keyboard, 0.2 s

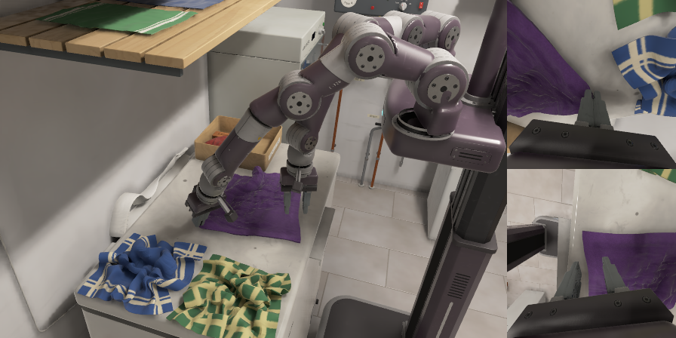R 135 725 924, 1 100 0, -100 1 -3, 40. L -138 766 912, -28 92 26, -78 -7 -62, 4. Base. Camera 812, 1 54 84, 100 -2 0

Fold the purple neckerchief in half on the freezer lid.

R> a4 f5 s7 e1 L> z2
